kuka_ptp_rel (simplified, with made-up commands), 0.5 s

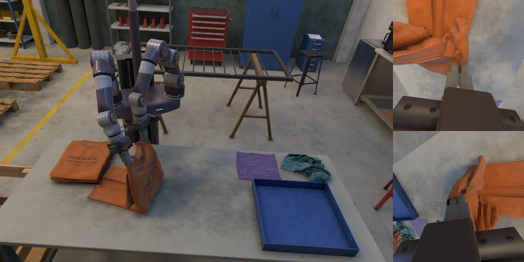R joints 6 21 30 83 31 33 6, 549 -178 1131, 30 25 -92, -53 -76 -38, 2. L joints -42 23 22 92 -9 43 -78, 380 -69 1119, 7 7 -99, -80 60 -1, 4. Torso joints 860. Base. Camera 1458 -247 1952, -75 32 -58, 36 93 5

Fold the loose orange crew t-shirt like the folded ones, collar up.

R: PTP_REL {A1 5.14, A2 2.65, A3 4.69, A4 1.35, A5 0.04, A6 -4.36, A7 -7.11}
R: GRIP(5.0)
L: PTP_REL {A1 -6.67, A2 6.32, A3 2.87, A4 -2.59, A5 1.61, A6 -6.47, A7 6.00}
L: GRIP(5.9)
